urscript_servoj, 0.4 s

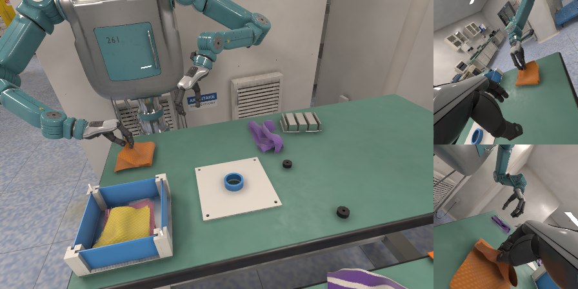R joints 47 40 -79 90 -49 34 89, 384 -37 59, 1 50 -87, 2 87 50, 0, tips 15 39 125, 22 50 126, 5 49 126. L joints 12 62 -32 136 51 -54 6, 344 186 141, 5 -7 -100, -65 76 -9, 63, tips 15 -8 124, 21 -85 125, 4 -86 125. Torso joints 367. Base. Camera 1102 175 503, -81 10 -57, 18 98 -8
servoj([0.8213, 0.7040, -1.3746, 1.5703, -0.8555, 0.5900, 1.5469]) # right
rq_move(255) # right
set_thumb([0.015, 0.039, 0.125]) # right
set_index([0.022, 0.050, 0.126]) # right
set_middle([0.005, 0.049, 0.126]) # right
servoj([0.2167, 1.0804, -0.5505, 2.3728, 0.8944, -0.9381, 0.1000]) # left
rq_move(88) # left
set_thumb([0.015, -0.008, 0.124]) # left
set_index([0.021, -0.085, 0.125]) # left
set_middle([0.004, -0.086, 0.125]) # left
set_torso([0.367])
set_base([0.000, 0.000, 0.0000])

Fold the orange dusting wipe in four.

servoj([0.7550, 0.6936, -1.3020, 1.5094, -0.7919, 0.6558, 1.4333]) # right
set_thumb([0.017, 0.062, 0.117]) # right
set_index([0.020, 0.036, 0.120]) # right
set_middle([0.005, 0.042, 0.122]) # right
set_thumb([0.016, -0.008, 0.125]) # left
set_index([0.021, -0.085, 0.126]) # left
set_middle([0.004, -0.087, 0.125]) # left
